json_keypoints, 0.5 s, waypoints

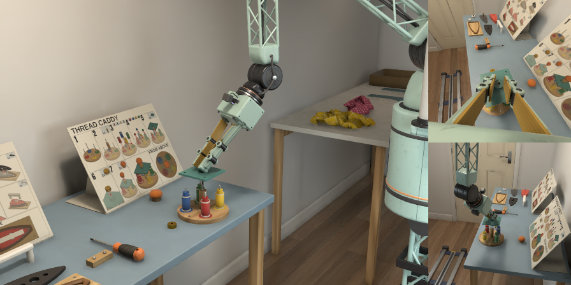R 550 527 171, 26 63 -74, 93 -38 0, 25. Base. Camera -423 1753 713, 58 -76 -29, -80 -60 -1
{"arm": {"points": [518.8, 451.7, 258.9, 528.8, 535.3, 170.6, 570.5, 518.3, 170.7]}, "base": [0.0, 0.0, 0.000]}

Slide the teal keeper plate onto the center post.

{"arm": {"points": [518.3, 450.7, 251.9, 539.6, 530.1, 163.9, 558.2, 522.6, 163.9]}, "base": [0.1, 0.1, 0.000]}
